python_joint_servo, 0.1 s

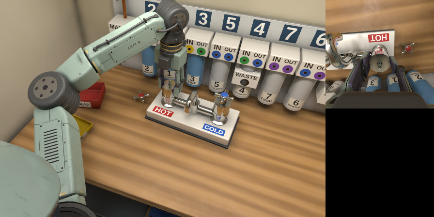R joints -42 105 74 80 -103 -108 148, 778 1 116, 0 0 -100, 18 98 0, 49. Torso joints 583. Camera 154 -195 689, 65 23 -72, 34 -94 1
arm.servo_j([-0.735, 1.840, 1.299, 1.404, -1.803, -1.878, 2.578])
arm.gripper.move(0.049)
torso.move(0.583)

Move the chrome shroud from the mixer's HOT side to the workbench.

arm.servo_j([-0.731, 1.848, 1.291, 1.392, -1.808, -1.889, 2.582])
arm.gripper.move(0.040)
